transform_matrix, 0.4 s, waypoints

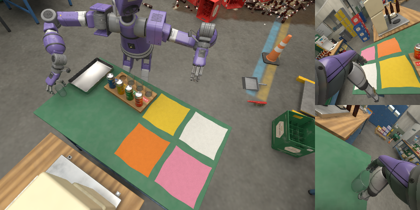R 475 -412 64, 0 0 -100, 84 -54 0, 75, tips 15 2 125, 23 92 125, 6 92 126, -10 40 66. L 358 459 339, 0 0 -100, -100 0 0, 96, tips 15 12 123, 21 -106 124, 4 -106 125, -13 -107 122. Base. Camera 1061 329 1035, -53 -4 -85, -18 98 6
right matrix: 0.541 0.841 -0.001 0.475 0.841 -0.541 0.000 -0.412 -0.001 -0.001 -1.000 0.064; gripper: 0.075; thumb: 0.015 0.002 0.125; index: 0.023 0.092 0.125; middle: 0.006 0.092 0.126; ring: -0.010 0.040 0.066
left matrix: 0.000 -1.000 0.003 0.358 -1.000 0.000 -0.001 0.459 0.001 -0.003 -1.000 0.339; gripper: 0.096; thumb: 0.015 0.012 0.123; index: 0.021 -0.106 0.124; middle: 0.004 -0.106 0.125; ring: -0.013 -0.107 0.122
base: 0.000 0.000 0.000

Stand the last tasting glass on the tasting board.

right matrix: 0.536 0.844 0.000 0.475 0.844 -0.536 0.000 -0.412 -0.001 0.000 -1.000 0.064; gripper: 0.073; thumb: 0.015 0.004 0.125; index: 0.023 0.089 0.125; middle: 0.006 0.089 0.126
